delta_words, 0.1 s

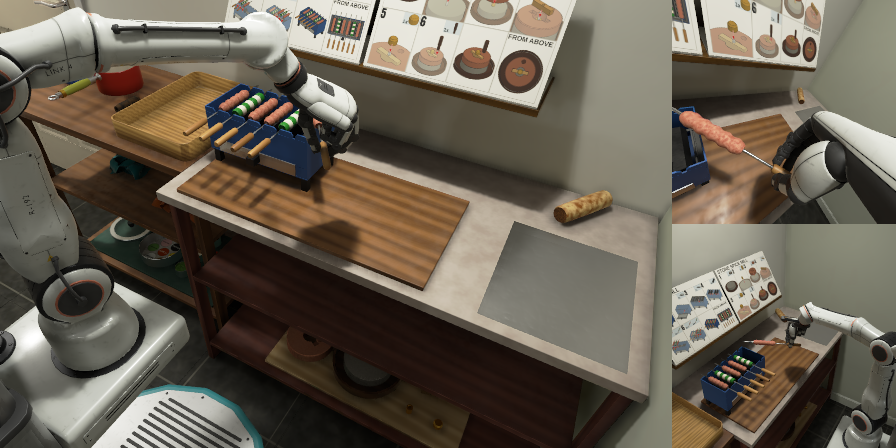R -10 572 903, -7 98 17, 99 5 14, 10, tips 21 49 177, 33 80 178, 9 81 177, -14 61 80, -31 59 72. Base. Camera 1678, 2 66 75, 100 -3 0

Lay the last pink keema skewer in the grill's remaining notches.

R left 32 away 26 tipnear 1 cw 9 tipright 1 close 10t504534487i496482493m499485494r500500500l501500500 B500500500
